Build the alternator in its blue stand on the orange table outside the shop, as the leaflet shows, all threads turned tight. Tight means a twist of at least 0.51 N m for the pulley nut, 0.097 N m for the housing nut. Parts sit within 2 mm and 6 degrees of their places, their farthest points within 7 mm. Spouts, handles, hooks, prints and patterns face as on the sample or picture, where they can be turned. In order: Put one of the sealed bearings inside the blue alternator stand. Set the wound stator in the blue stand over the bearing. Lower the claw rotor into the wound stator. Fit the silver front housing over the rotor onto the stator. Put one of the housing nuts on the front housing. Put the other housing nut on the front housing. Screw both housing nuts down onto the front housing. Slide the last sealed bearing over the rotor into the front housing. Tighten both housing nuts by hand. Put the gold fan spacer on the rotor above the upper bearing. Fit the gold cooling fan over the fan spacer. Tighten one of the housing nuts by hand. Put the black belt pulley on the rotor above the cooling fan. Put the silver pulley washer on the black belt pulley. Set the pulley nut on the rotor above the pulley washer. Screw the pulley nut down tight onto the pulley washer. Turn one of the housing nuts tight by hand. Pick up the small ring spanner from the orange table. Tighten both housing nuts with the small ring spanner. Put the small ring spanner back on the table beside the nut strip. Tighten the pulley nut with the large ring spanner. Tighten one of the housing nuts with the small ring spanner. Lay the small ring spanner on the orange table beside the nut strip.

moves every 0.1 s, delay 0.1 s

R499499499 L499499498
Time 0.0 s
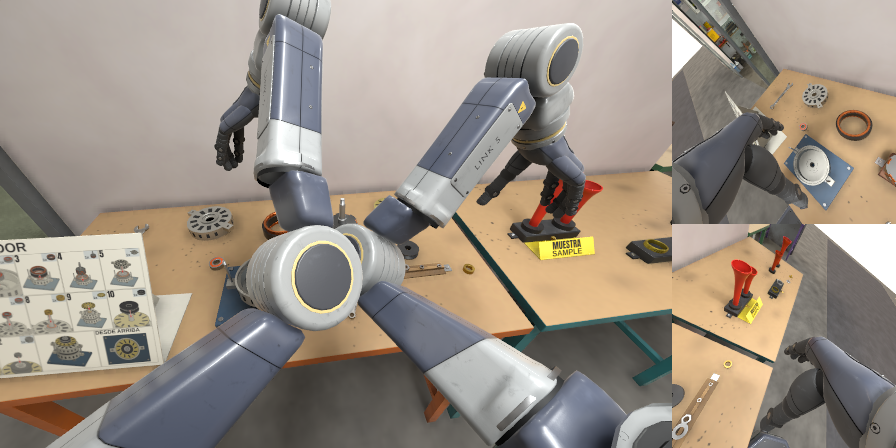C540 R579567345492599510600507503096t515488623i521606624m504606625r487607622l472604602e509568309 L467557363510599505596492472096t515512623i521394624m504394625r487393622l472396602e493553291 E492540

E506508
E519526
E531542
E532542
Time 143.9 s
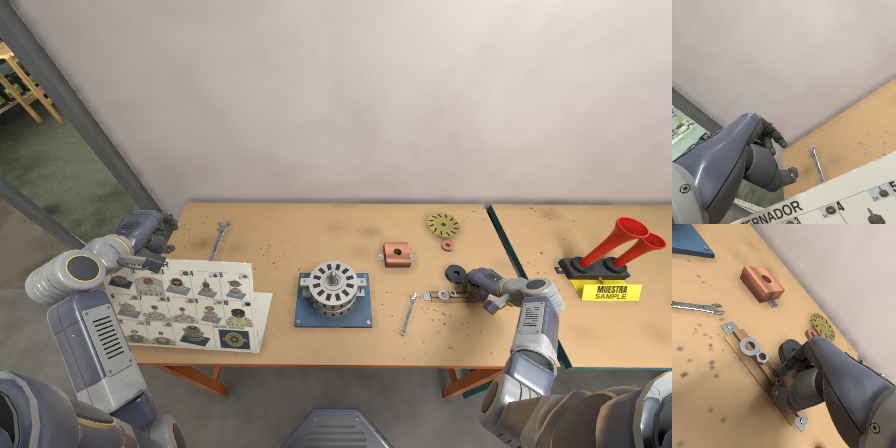C550 R605697343499600503464497593008t515530625i516563625m507544575r490540566l478539560e573630258 L404626345500592540500540408020t515478625i515429625m506456574r490460566l479461560e432633244 E500550

hold
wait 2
Rt500506500i500497501
hold
Rt500506500i500495500
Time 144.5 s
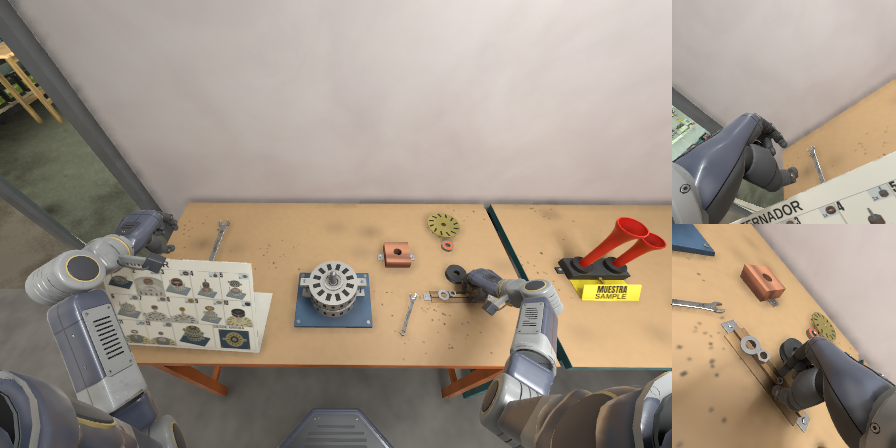C550 R605698343499600503464496593006t515532625i516562626m507544575r490540566l478539560e573630259 L404626345500592540500540408020t515478625i515429625m506456574r490460566l479461560e432633244 E500550

Rt501500500i501493500
R499500499i501493499
Rt500500499i501493499
Rt500508498i500496498
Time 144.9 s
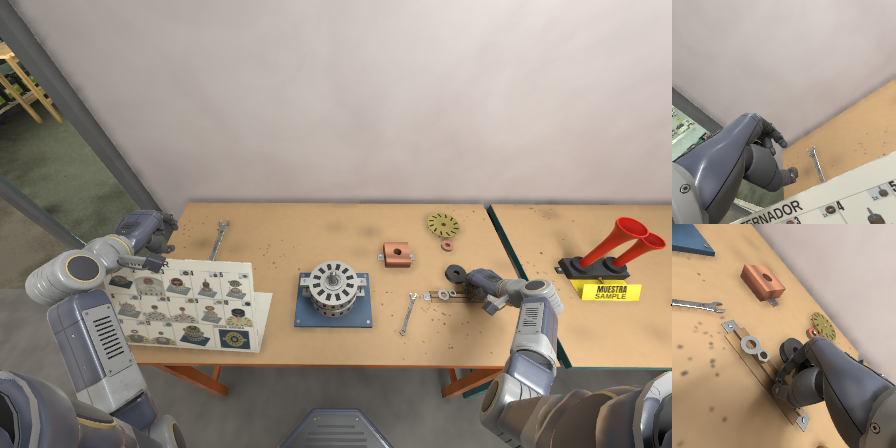C550 R605698343499600503464496593002t515533625i516556626m507544574r490540566l478539560e573630259 L404626345500592540500540408020t515478625i515429625m506456574r490460566l479461560e432633244 E500550

Rt501514496i501493497m500500497r500500498l501500498
Rt502517495i502489496r500500497
R500499499t502515496m500500497r500500497l501500497
Ri502488496m500500497r500500497
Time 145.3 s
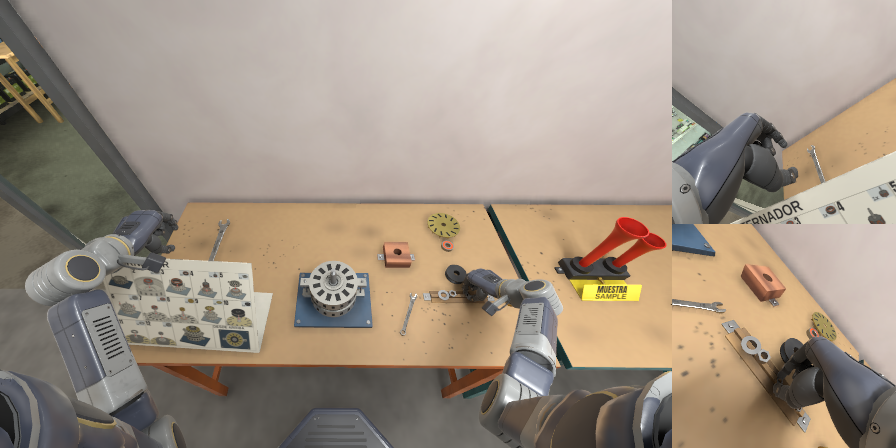C550 R605698343499600503464497593000t515535624i516556626m507544572r490540564l479539558e573630259 L404626345500592540500540408020t515478625i515429625m506456574r490460566l479461560e432633244 E500550

Rt501513496i502487495m500500497r500500497l501500497
Rm500500497r500500497
hold
Ri502488496m500500497r500501497l500500498
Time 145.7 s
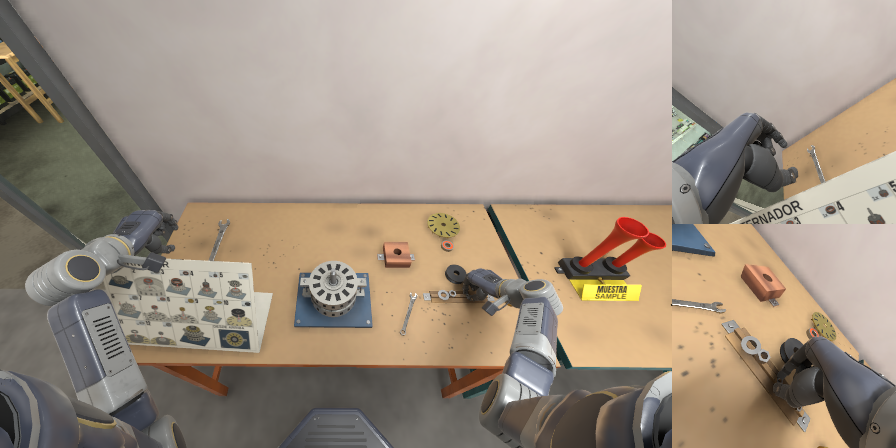C550 R605698343499600503464497593000t515535625i516555626m507544568r490540561l479539555e573630259 L404626345500592540500540408020t515478625i515429625m506456574r490460566l479461560e432633244 E500550

R500496499
R500489499m500500497r500501498l500501498
R500479499500501500500
R500468499500502500500t502513496m500501498r500501499l500501499
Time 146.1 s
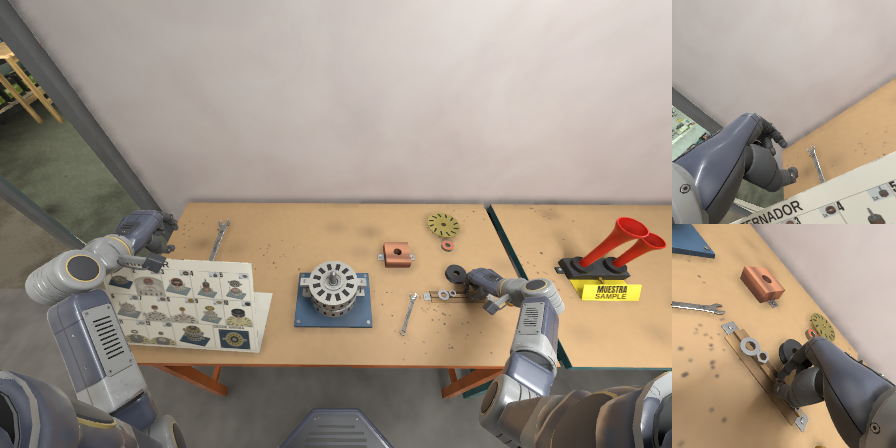C550 R605696343499600503464497593000t514535625i516556626m507544565r490541558l479540553e573630258 L404626345500592540500540408020t515478625i515429625m506456574r490460566l479461560e432633244 E500550

R497458499500503500500
R492451499500504500500
R480453498500505500500m500500499r499501499l500501499
R465462498500506500500
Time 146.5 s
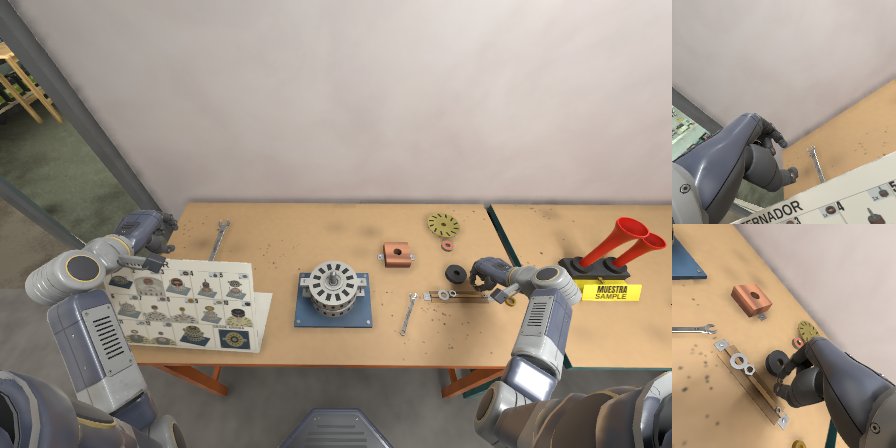C550 R603679343499600504468496595000t514535625i516556626m507545564r490541557l478541552e570632256 L404626345500592540500540408020t515478625i515429625m506456574r490460566l479461560e432633244 E500550

R453472499500506501500
R448479499500506501500
R446484499500506500500
R446487499500505500500
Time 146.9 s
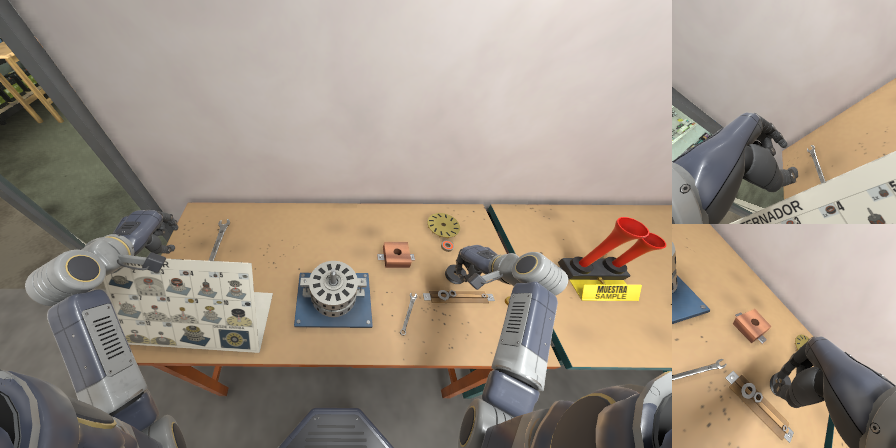C550 R585665343499600504477496597000t514535625i516556626m507545563r490542556l478542551e562634249 L404626345500592540500540408020t515478625i515429625m506456574r490460566l479461560e432633244 E500550

R446487498500505500500
R446487498500505501500
R445487498500505501500
R446487499500505500500
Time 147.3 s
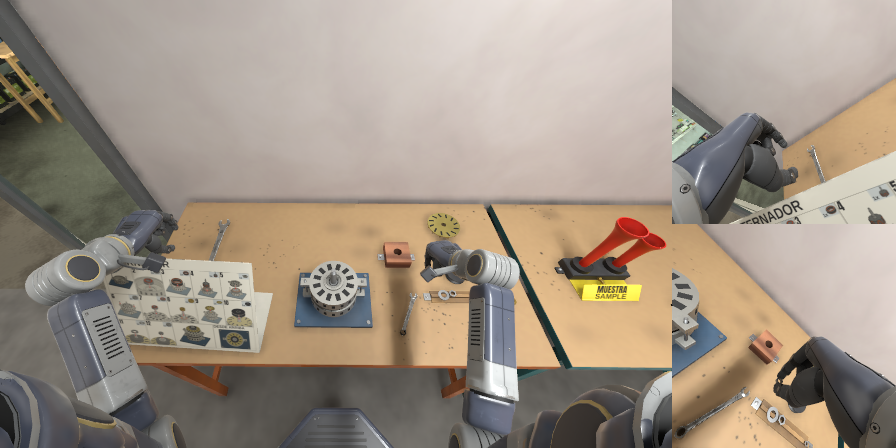C550 R561659342500600504484496599000t514535625i516556626m507545563r490542556l478542551e556635243 L404627345500592540500540408020t515478625i515429625m506456574r490460566l479461560e432633244 E500550

R446487499500505500500
R446487499500505501500
R446486499500505501500
R446486498500506501500e508497528
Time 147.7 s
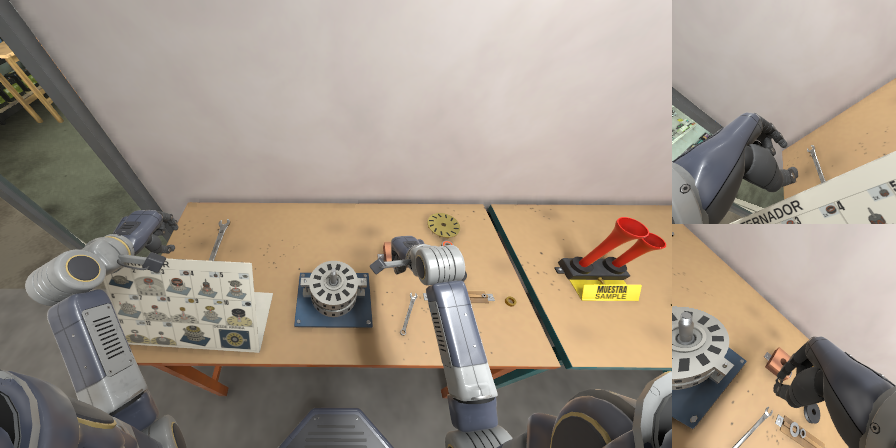C550 R538654342500600504492496600000t514535625i516556626m507545563r490542556l478542551e557635245 L404627345500592540500540408020t515478625i515429625m506456574r490460566l479461560e432633244 E500550

R446487498500506501500
R446487499500505500500
R445487499500505500500
R446486498500505501500
